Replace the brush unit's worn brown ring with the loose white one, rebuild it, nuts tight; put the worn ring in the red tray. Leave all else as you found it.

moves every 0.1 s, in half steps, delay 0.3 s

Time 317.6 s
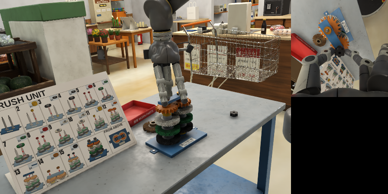C521 R512571464500600500515500401029t500473676i530623659m500525678r470622659e594460429

R498498499500540500500i500493505r500492505
R500498500500580500500i500493504r500492505
R500498500500598500500i500497502r500492505
R500500500500602500500i500497502r500492505
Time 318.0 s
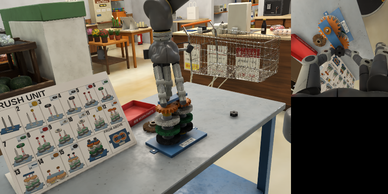C521 R512571464500600500514500401028t500474676i530613667m500525678r470613667e594460429

R500498500500604500500i500495503
R500498500500604500500i500497502r500496502e491500480
R500500500500602500500
R500500500500602500500i500499500
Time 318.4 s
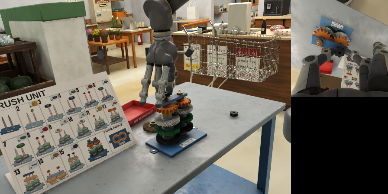C521 R512571464500600500440500420028t500474676i530607671m500525678r470602674e593460426

R499498502500602500500i500500499r500499500
R499498502500602500500
R500500500500602500500i500497502r500498501
R502500501500602500500i500494503r500497501e489504478
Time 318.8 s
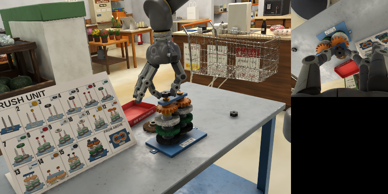C521 R512571463500600500401500487028t500474676i530603673m500525678r470599675e591460422

R502498501500602500500
R502500501501602498500i500497501
R502500501501602498500i500497501r500499500
R502498501500604500500
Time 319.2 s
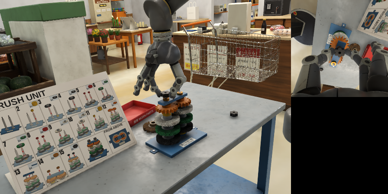C521 R512571463500600500415500553028t500474676i530601674m500525678r470597676e589461419

R502500501500606500500
R502500501500608500500e486508473
R502500501500608500500
R503500500500606500500
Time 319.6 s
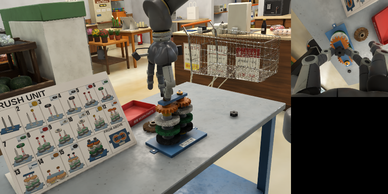C521 R511571463500600500488500599028t500474676i530596676m500525678r470594676e587462414

R503500500500606500500
R503500500500608500500e479514465
R503500500500610500500
R503500500500612500500
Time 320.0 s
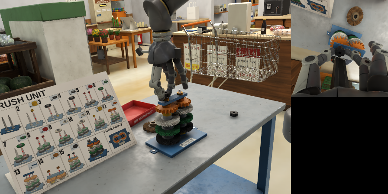C521 R511572464500600500557500582028t500474676i530596676m500525678r470594676e584464409

R503500500500612500500
R501500498500598500500
R501500498500556500500
hold
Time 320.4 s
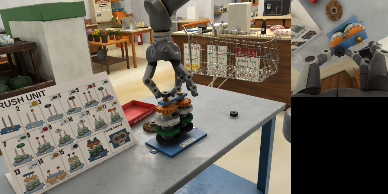C521 R511572464500600500600500501028t500474676i530596676m500525678r470594676e579467401

hold
Rt500514495i500499500m500480493
Rt500506498m500491497
Rt500499500i500501500m500501500
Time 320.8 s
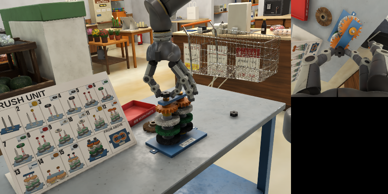C521 R511572464500600500594500466028t500474676i530596676m500525678r470594676e576470396

Rt500498500i500501500m500502500
Rt500497500m500503500
Rt500497500m500504500
Rt500497500
Rt500497500i500502499m500502500r500502499
Ri500515492r500515492
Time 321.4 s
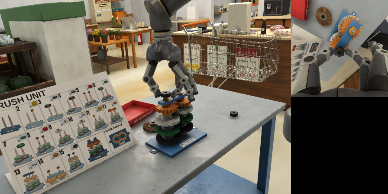C521 R511572464500600500594500467034t500471676i530596676m500528678r470594676e576470396

R502500501500466500500i500519489r500520489
R500500500500418500500i500521486r500517490
R502498501500392500500i500514490r500514490
R500498500500386500500i500510492r500512491
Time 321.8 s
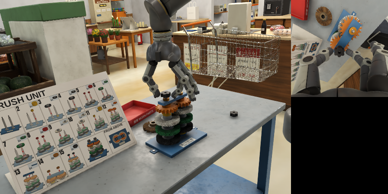C521 R512572463500600500595500470039t500468676i530604672m500530678r470602673e576470396

R500498500500388500500i500506495e519486531
R500498500500392500500r500506496
R500500500500392500500i500504496
R500500500500392500500
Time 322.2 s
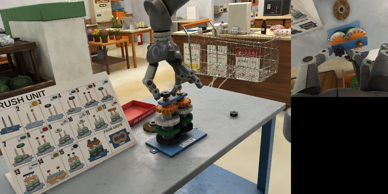C521 R512572464500600500587500549040t500467676i530622659m500530678r470621660e581465404

R500500500498394499500
R501498498498396499500i500503497r500501499
R502498501499398502500
R502500501499398502500
